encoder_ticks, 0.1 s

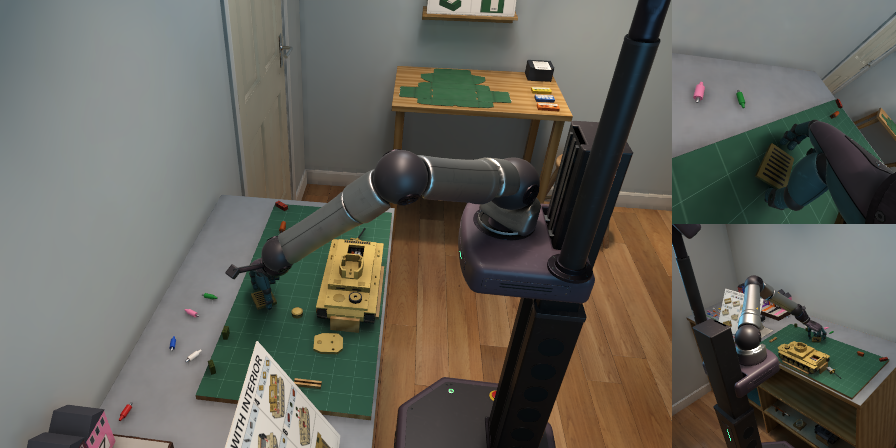R joints -42 69 -35 79 -8 33 93, 631 97 41, 0 0 -100, 54 -84 -1, 68, tips 14 6 124, 23 88 126, 6 88 125, -10 40 66, -21 39 60. Torso joints 801. Base. Camera 291 1112 1010, 12 -81 -58, -99 -15 0
1570,2837,1650,2946,1961,2424,3102,68,14,6,124,23,88,126,6,88,125,-10,40,66,-21,39,60,801,0,0,2048

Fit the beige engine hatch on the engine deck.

1568,2849,1649,2943,1963,2418,3109,67,15,6,124,23,88,126,6,89,125,-10,40,66,-21,39,59,801,0,0,2048
